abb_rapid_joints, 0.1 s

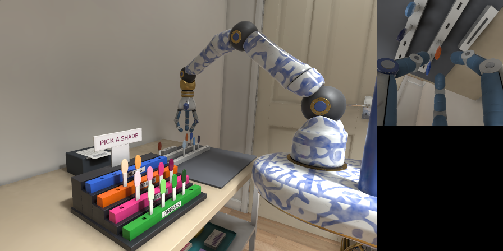R joints 4 44 -15 75 12 61 -20, 608 -120 118, 1 0 -100, 100 1 1, 36, tips 0 -26 147, 22 13 147, -23 13 147. Torso joints 516. Base. Camera 28 758 325, 53 -83 -18, -84 -55 3
MoveAbsJ [3.7,44.5,-14.6,75.3,11.7,61.4,-20.1], vmax, fine, tool0;
g_MoveTo 35.6;
Set_thumb [0.0,-25.7,146.6];
Set_index [22.3,13.0,146.7];
Set_middle [-22.6,12.5,146.9];
Set_torso [515.7];
Set_base [0.0,0.0,0.0];

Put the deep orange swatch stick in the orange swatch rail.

MoveAbsJ [2.9,45.8,-15.5,76.3,13.0,59.3,-20.9], vmax, fine, tool0;
g_MoveTo 25.5;
Set_thumb [0.0,-20.4,146.6];
Set_index [18.9,10.5,146.7];
Set_middle [-17.6,9.5,146.9];
Set_base [-0.1,0.0,0.0];
